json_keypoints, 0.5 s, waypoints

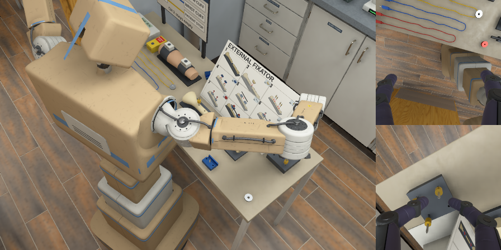R 342 -546 108, 0 0 -100, -68 73 0, 30, tips 0 -23 146, 0 23 147. L 299 281 326, 0 0 -100, 0 -100 0, 126, tips 0 75 146, 0 -74 147. Base. Camera -402 -587 1215, 47 33 -82, 57 -82 0
{"right": {"points": [341.6, -546.4, 228.3, 358.7, -564.4, 108.3, 324.8, -527.8, 108.4], "thumb": [0.0, -23.3, 146.1], "index": [0.0, 23.2, 146.7]}, "left": {"points": [299.5, 280.7, 446.5, 299.2, 207.9, 326.4, 299.1, 354.0, 326.6], "thumb": [0.0, 74.6, 146.0], "index": [0.0, -74.1, 146.5]}, "base": [0.0, 0.0, 0.000]}

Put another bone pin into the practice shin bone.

{"right": {"points": [342.1, -544.9, 183.4, 359.2, -563.0, 63.5, 325.5, -526.6, 63.4], "thumb": [0.0, -23.4, 146.1], "index": [0.0, 23.3, 146.6]}, "left": {"points": [299.2, 280.5, 446.6, 299.0, 207.5, 326.5, 299.0, 353.6, 326.7]}}
